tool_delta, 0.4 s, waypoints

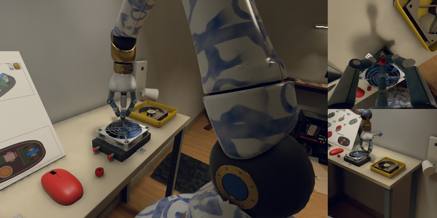R -118 268 558, 1 100 0, 97 0 -24, 14, tips 0 -14 146, 14 8 146, -12 7 146. Base. Camera 342, 4 38 92, 99 -11 0

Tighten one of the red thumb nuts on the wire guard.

R501502499499500556501t500499500i501501500m499500500 B500500500
